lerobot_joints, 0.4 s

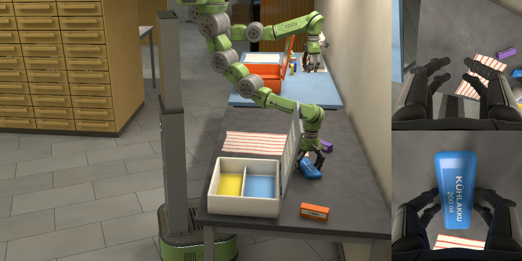R joints 44 19 23 41 149 100 -75, 434 -543 22, 0 0 -100, -100 0 0, 69, tips 19 -42 147, 18 43 147, -18 43 146, -18 -42 146. L joints -23 48 33 27 127 139 -121, 635 -36 319, 0 0 -100, 0 -100 0, 25, tips 18 21 146, 18 -20 147, -18 -20 147, -18 20 147. Torso joints 845. Base. Camera -289 -2113 939, 13 91 -40, 99 -15 -3
{"right_j1.pos": 44.3, "right_j2.pos": 19.0, "right_j3.pos": 22.6, "right_j4.pos": 41.3, "right_j5.pos": 149.2, "right_j6.pos": 99.6, "right_j7.pos": -74.9, "right_grip.pos": 55, "right_thumb_x.pos": 18.6, "right_thumb_y.pos": -41.9, "right_thumb_z.pos": 146.7, "right_index_x.pos": 18.4, "right_index_y.pos": 43.0, "right_index_z.pos": 146.8, "right_middle_x.pos": -18.4, "right_middle_y.pos": 42.5, "right_middle_z.pos": 146.5, "right_ring_x.pos": -18.4, "right_ring_y.pos": -42.4, "right_ring_z.pos": 146.4, "left_j1.pos": -22.7, "left_j2.pos": 48.1, "left_j3.pos": 33.4, "left_j4.pos": 27.0, "left_j5.pos": 126.7, "left_j6.pos": 139.1, "left_j7.pos": -120.5, "left_grip.pos": 20, "left_thumb_x.pos": 18.4, "left_thumb_y.pos": 20.5, "left_thumb_z.pos": 146.5, "left_index_x.pos": 18.4, "left_index_y.pos": -20.2, "left_index_z.pos": 146.7, "left_middle_x.pos": -18.4, "left_middle_y.pos": -20.2, "left_middle_z.pos": 146.7, "left_ring_x.pos": -18.4, "left_ring_y.pos": 20.2, "left_ring_z.pos": 146.7, "t1.pos": 844.7, "forward.pos": 0.0, "left.pos": 0.0, "turn_left.pos": 0.0}

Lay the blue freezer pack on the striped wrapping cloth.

{"right_j1.pos": 44.2, "right_j2.pos": 19.4, "right_j3.pos": 22.0, "right_j4.pos": 41.0, "right_j5.pos": 149.5, "right_j6.pos": 98.8, "right_j7.pos": -74.4, "right_grip.pos": 37, "right_thumb_x.pos": 18.6, "right_thumb_y.pos": -27.7, "right_thumb_z.pos": 144.4, "right_index_x.pos": 18.4, "right_index_y.pos": 22.9, "right_index_z.pos": 144.0, "right_middle_x.pos": -18.4, "right_middle_y.pos": 21.6, "right_middle_z.pos": 143.7, "right_ring_x.pos": -18.4, "right_ring_y.pos": -22.1, "right_ring_z.pos": 143.6, "left_j1.pos": -22.7, "left_j2.pos": 48.2, "left_j3.pos": 33.4, "left_j4.pos": 26.9, "left_j5.pos": 126.7, "left_j6.pos": 139.0, "left_j7.pos": -120.5, "left_grip.pos": 20, "left_thumb_x.pos": 18.4, "left_thumb_y.pos": 20.3, "left_thumb_z.pos": 146.4, "left_index_x.pos": 18.4, "left_index_y.pos": -20.7, "left_index_z.pos": 147.0, "left_middle_x.pos": -18.4, "left_middle_y.pos": -20.7, "left_middle_z.pos": 147.0, "left_ring_x.pos": -18.4, "left_ring_y.pos": 20.7, "left_ring_z.pos": 147.0, "t1.pos": 844.7, "forward.pos": 0.1, "left.pos": 0.0, "turn_left.pos": 0.0}
